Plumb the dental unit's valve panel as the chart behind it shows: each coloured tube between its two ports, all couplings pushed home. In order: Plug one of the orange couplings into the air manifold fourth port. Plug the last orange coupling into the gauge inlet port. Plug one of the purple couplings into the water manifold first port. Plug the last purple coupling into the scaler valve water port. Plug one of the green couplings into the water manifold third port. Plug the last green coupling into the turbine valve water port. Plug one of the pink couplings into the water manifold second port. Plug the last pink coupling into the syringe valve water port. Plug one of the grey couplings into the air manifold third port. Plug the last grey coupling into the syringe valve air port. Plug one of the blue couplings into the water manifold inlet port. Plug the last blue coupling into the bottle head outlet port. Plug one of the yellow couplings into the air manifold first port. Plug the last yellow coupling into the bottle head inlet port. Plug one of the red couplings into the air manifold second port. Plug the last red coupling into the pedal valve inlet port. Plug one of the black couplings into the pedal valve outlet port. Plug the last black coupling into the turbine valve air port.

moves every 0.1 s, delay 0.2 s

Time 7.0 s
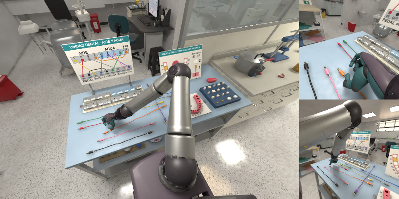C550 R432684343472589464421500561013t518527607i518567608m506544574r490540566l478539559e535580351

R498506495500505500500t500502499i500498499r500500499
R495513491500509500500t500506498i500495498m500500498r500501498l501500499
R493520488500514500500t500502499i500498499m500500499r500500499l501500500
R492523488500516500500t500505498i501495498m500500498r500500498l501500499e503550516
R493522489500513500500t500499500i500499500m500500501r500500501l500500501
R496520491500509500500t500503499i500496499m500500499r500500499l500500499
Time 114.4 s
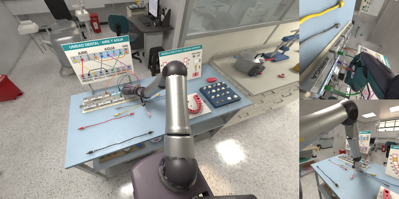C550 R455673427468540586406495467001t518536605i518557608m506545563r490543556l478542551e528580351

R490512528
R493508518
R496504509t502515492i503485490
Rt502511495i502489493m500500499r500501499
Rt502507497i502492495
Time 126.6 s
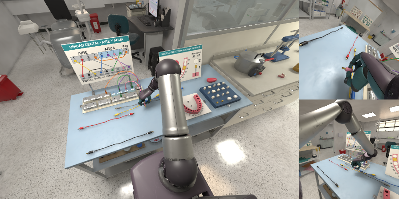C550 R490679390483598494409482464001t517535606i518557608m506545563r490542556l478542551e526568345

R470485524535522515500t502514493i503486492e532485488
R471490526536522509500t502516491i503485490
R475495527536520503500t503518490i504483489
R478499527536518497500
R482503527536516493500e493512509
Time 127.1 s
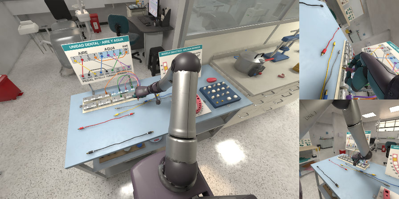C550 R478671402466582547406473479001t517535606i519557607m506545563r490543556l478542551e538562340

R484507527536514491500t502517490e476516513
R488510528534512490500
R491513530529509491500
R494516531520506493500
R496518529
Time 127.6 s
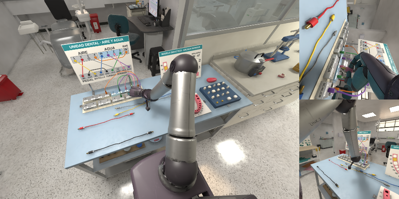C550 R471672415486551585401489490001t517535606i518557607m506545563r490543556l478542551e531568345

R497517524t502516491i503484490
R498514517t502515492i503486491
Rt502510495i502490494m500501499
Rt501507497i501492496
hold
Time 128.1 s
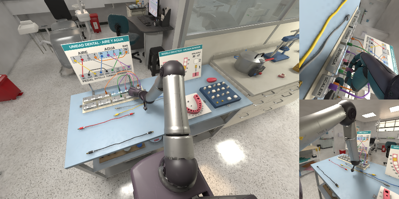C550 R470678426491540591400495492001t517535606i519557607m506545563r490543556l478542551e526577350

hold
R500501500501500502500
R500503500501500503500
R501507500
R501508500
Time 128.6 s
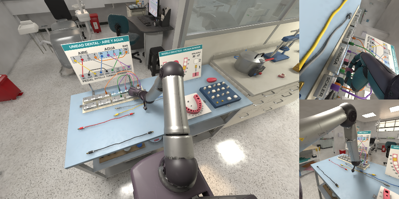C550 R470679427491540591400494492002t517534606i519557608m506546562r490543556l478542551e527579351

R501508499
R500506499
hold
hold
hold
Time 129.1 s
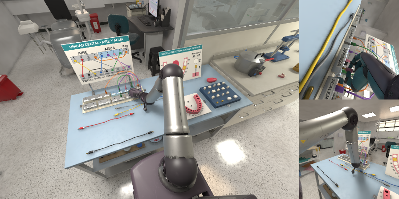C550 R470682427490539592401493492002t517534606i519557608m506546562r490543556l478542551e526581352

R502505500t502511495i502490495m500499501
R503508500t503517491i503485490r500500501l501499501
R505512500t504521487i504480486
R506514500t504523485i504478484
R505514500t505525483i505476482r500500499
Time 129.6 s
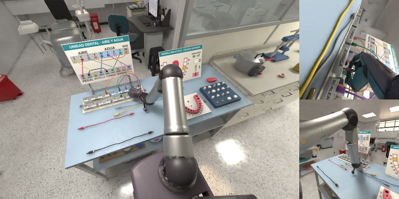C550 R470683427490539592401493492001t516535605i519557607m506545563r490543556l478542551e526583353

R505515500t506526483i506475481l500500499
R505513499
R505509498t507524484i506474480
R505506496i506475481
R504505496
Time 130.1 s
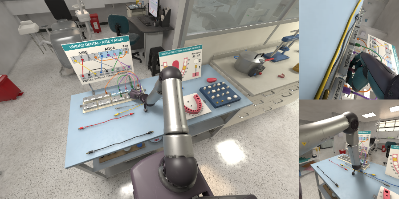C550 R471686427490539592401492492000t515537604i518558607m506545563r490543556l478541551e527586354

R503502497
R501498498
R501497498
Ri506474479
hold
hold
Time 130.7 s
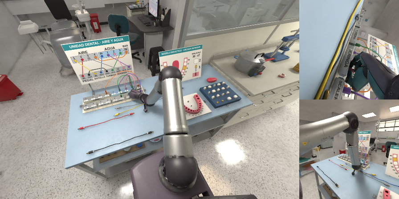C550 R470686427490539591401493493000t516537605i518558608m506545563r490543556l478541551e526585353

R501499499
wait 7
Rt504518489i504480486
Rt501506497i501493497
Rt500499500i500501500
Rt500497501i500503500
Rt500495501i499505499
R500499500t501493500i499506499m500499505r500499502l500499501
Rt501495500m500500506r500498506l501498505
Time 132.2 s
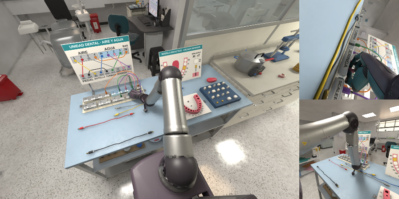C550 R470686427490539591401493492004t516534606i519561608m506545563r490543556l478541551e526585353

Ri499502500m500500506r500498505l500499504
R500498498m500500506r500497505l501499506
R502494492i500499500m500500503r500498503
R503486484m500500504r500499503l501499504
R504475475m500500504l500500502
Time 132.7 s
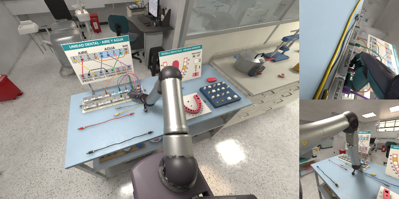C550 R470686427490539591401493492011t517528606i517566608m506544571r490539562l478539557e526584353

R503464470498502502500m500500502r500501501
R501456469490509509500m500500501r500501501
R499451471482516516500r500501501
R497451474475521521500
R494453476472524524500t500499500i500501500r500500501
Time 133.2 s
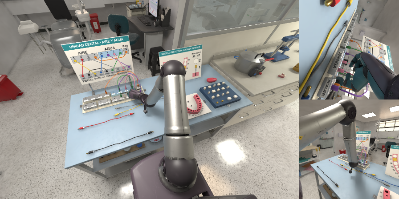C550 R471674417493544590401488498011t517528606i517565608m506544574r490540565l478539559e528569345

R491456477471525525500
R487459477471525525500
R481465475471525525500
R474472474471525525500
R469486473470525525500e483482479
